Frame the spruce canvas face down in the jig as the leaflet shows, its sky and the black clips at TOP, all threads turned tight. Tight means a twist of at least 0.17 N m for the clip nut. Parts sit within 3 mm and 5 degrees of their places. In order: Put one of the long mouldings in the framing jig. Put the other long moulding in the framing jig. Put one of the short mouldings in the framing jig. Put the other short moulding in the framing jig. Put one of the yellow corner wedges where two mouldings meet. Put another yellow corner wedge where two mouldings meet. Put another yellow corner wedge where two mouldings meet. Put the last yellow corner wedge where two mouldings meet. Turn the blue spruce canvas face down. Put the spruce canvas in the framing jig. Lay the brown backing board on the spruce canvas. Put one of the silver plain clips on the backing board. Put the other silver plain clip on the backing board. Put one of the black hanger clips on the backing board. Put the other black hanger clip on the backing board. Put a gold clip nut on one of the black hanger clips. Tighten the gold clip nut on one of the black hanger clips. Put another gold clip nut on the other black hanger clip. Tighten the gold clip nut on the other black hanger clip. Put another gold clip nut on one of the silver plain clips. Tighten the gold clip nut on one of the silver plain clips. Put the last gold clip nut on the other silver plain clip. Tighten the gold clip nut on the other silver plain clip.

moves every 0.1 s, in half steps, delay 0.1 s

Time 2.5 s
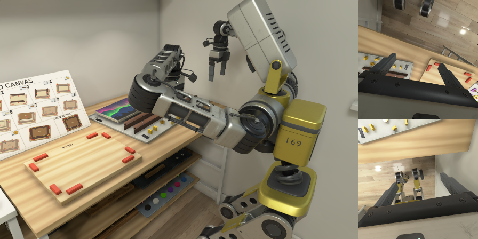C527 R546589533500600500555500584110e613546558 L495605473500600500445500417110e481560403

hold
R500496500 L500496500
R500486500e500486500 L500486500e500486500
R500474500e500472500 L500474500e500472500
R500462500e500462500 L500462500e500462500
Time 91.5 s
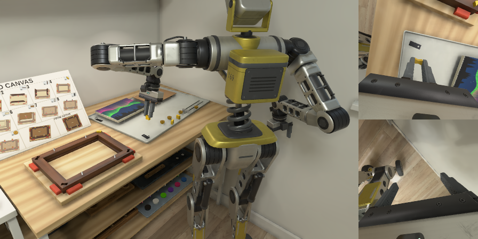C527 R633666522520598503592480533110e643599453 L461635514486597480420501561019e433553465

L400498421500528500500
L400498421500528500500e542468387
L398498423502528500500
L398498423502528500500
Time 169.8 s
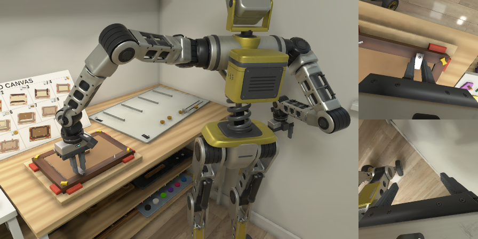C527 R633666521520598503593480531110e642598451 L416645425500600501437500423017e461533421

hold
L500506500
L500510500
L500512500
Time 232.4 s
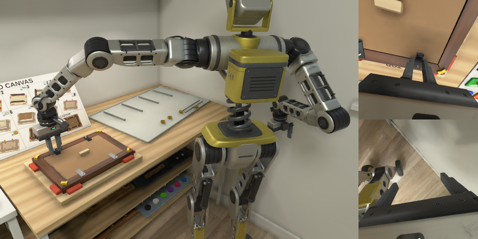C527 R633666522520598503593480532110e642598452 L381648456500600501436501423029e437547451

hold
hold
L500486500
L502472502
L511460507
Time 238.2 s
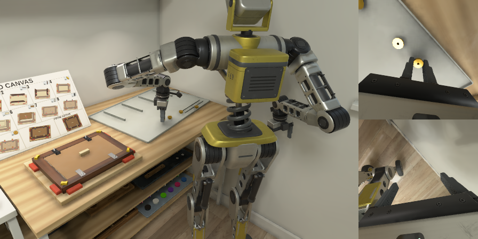C527 R633666522520598503593480532110e642598452 L482652543500600500496500400023e439579489

L468432478500478500500
L445444458500462500500
L421466439500446500500
L407484428498434500500
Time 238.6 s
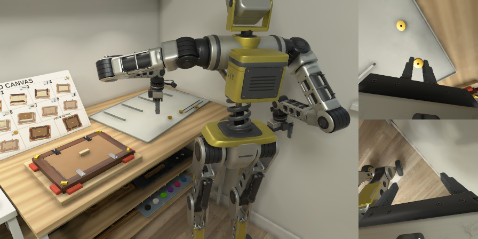C527 R633666522520598503593480532110e642598452 L474639537500600500516500401023e435569481

L400492423498430500500
L398494421500428500500
L398494421500428500500
L398492423500430500500e522422438
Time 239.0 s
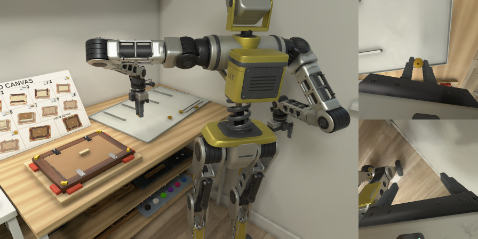C527 R633666522520598503593480532110e642598452 L450637518501600500568499427023e435544459

L398492423500430502500
L398492423500428502500
L398494419498428500500
L398492421498430500500
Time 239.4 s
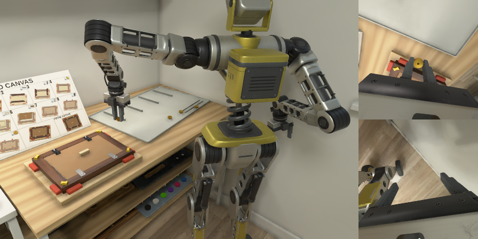C527 R633666522520598503593480532110e642598452 L431636504500600500594500466023e439534451

L400492423498432502500
L405494427500434502500
L417498436500442502500
L434502449500454500500
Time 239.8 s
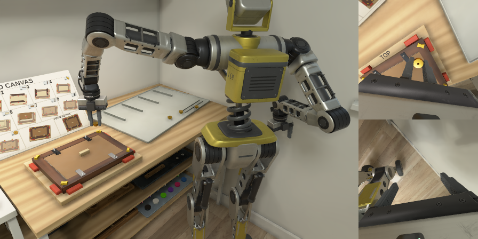C527 R633666522520598503593480532110e642598452 L410634487500600500599500515023e442529447

L458510467500470500500
L479514483498484500500
L492510495
L498504498
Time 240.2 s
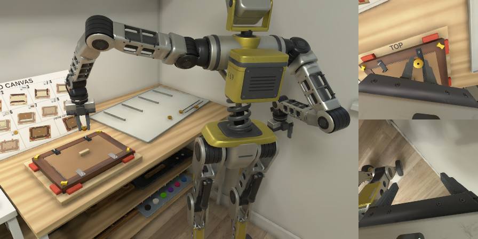C527 R633666521520598503593480532110e642598452 L402636481500600499594500534023e441531447

hold
hold
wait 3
L500506506502500500500
L499512512
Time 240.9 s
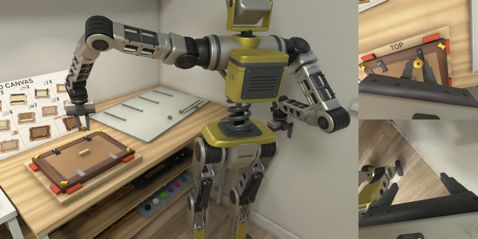C527 R633666522520598503593480532110e642598452 L402637482500600499594500534023e441532448

L497520514502500500500
L497524512
L499526508
L498522504
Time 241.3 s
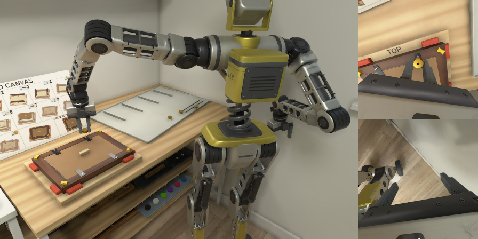C527 R633666522520598503593480532110e642598452 L402641484501600500594499534023e439534450

L500518500
L500512498
L500506500
hold
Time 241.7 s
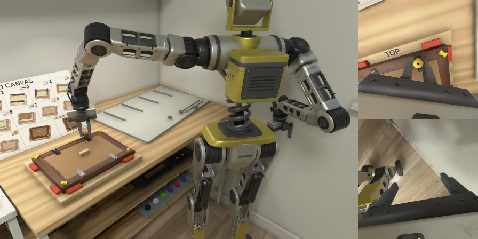C527 R633666522520598503593480532110e642598452 L401645484500600500594500534023e438537451

hold
L500506500502548502500
L500510500502596502500
L502506500500616500500
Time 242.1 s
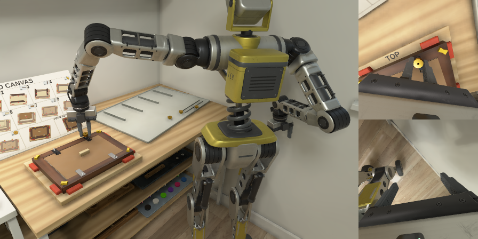C527 R633666522520598503593480532110e642598452 L401646484500600501599500511023e438537451

L502502500498618500500
L502502500500620500500e501510492
L502502500500620500500
L502502500500620500500
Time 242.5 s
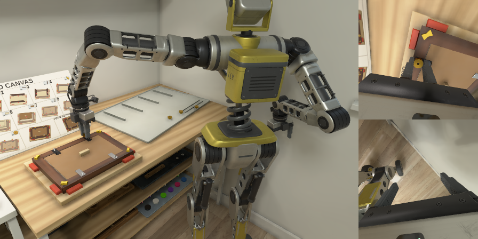C527 R633666522520598503593480532110e642598452 L401646484500600501573501432022e438538450

L502502500500620502500
L502502500500620502500
L502502500500620500500
L502502500500618500500
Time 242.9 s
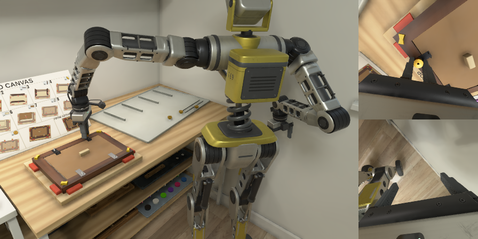C527 R633666522520598503593480532110e642598452 L401646484500600501494501400022e438539449

L502502500500618500500
L502502500500620502500
L502502500500620502500e501510492
L502502500500620500500
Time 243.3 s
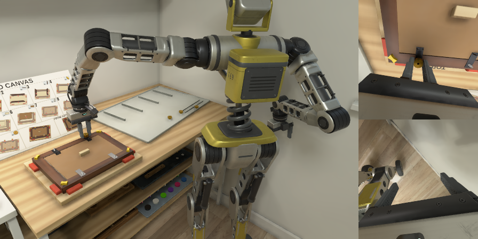C527 R633666522520598503593480532110e642598452 L401646484500600501419500441022e439540449

L502502500500620500500
L502502500500620500500
L502502500500618500500
L502502500500618502500
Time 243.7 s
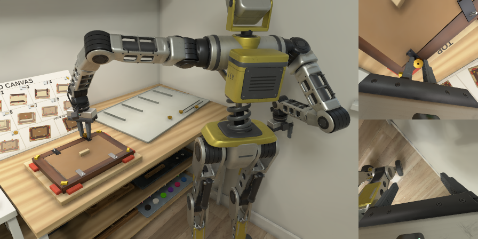C527 R633666522520598503593480532110e642598452 L401646484500600501403500524022e439541447

L502502500500620502500
L502502502500620500500
L502502502500620500500
L502502500500620500500e502508494
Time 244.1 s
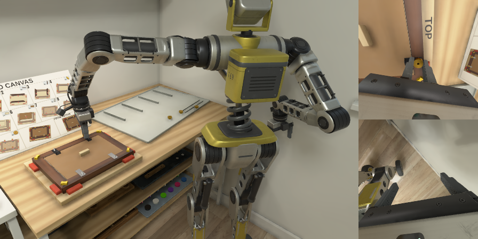C527 R633666522520598503593480532110e642598452 L401646484500600500456500590022e439542447

L502502500502620500500
L502502500502618500500
L502502502500610500500
L502502502500572500500
